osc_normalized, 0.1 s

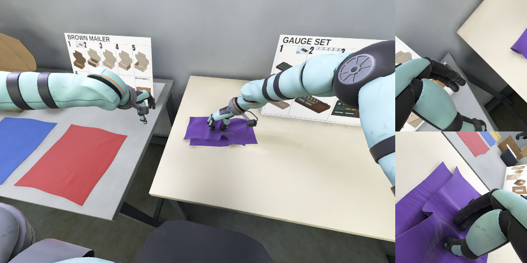R 531 26 13, 0 2 -100, -7 100 2, 23, tips 13 23 104, 18 59 105, 4 57 105. L 465 265 127, 1 0 -100, -100 -2 -1, 56, tips 12 -5 104, 18 -73 105, 3 -73 105. Base. Head 11 46. Camera 139 18 514, 58 14 -80, 20 -98 -2

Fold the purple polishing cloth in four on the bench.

[0.000, 0.000, 0.000, 0.000, 0.000, 0.000, 0.75, 0.006, 0.058, -0.020, 0.000, -0.038, -0.010, 0.000, -0.022, -0.006, 0.000, 0.000, 0.000, 0.000, 0.000, 0.000, -0.39, 0.000, 0.000, 0.000, 0.000, 0.000, 0.000, 0.000, 0.000, 0.000, 0.000, 0.000, 0.000, 0.000, 0.000]
